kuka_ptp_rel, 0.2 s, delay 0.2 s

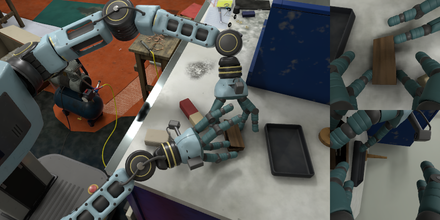R joints 64 -6 -64 68 -8 -25 52, 640 221 97, 75 66 3, -10 8 99, 112, tips 19 -66 131, 19 66 131, -19 66 131, -19 -66 131. L joints -67 135 54 54 154 -67 18, 638 290 27, 28 -61 -74, -91 -42 0, 98, tips 19 57 131, 19 -57 131, -19 -27 132, -19 27 132. Torso joints 373. Camera 652 -134 611, -28 56 -78, 92 38 -6

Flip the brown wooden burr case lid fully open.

R: PTP_REL {A1 1.89, A2 -1.30, A3 -0.28, A4 -3.34, A5 1.00, A6 1.36, A7 0.27}
L: PTP_REL {A1 0.01, A2 -0.03, A3 -0.01, A4 0.07, A5 -0.02, A6 0.05, A7 0.01}
